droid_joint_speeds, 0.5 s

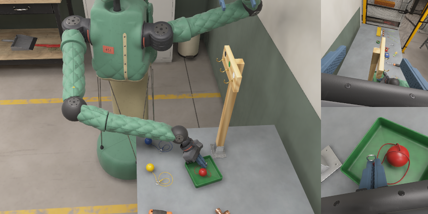R joints 80 -10 -99 79 -122 41 33, 670 524 23, 24 65 -72, 94 -35 0, 3. L joints 68 116 -10 126 -85 75 35, 392 581 718, 90 22 -38, 21 -98 -8, 110. Torso joints 663. Camera 1574 377 1279, -71 -6 -70, -10 99 2

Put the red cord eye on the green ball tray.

[0.03, 0.04, 0.03, 0.07, -0.01, 0.03, 0.03, 0.78, 0.00, 0.00, 0.00, 0.00, 0.00, 0.00, 0.00, 0.00, 0.000]
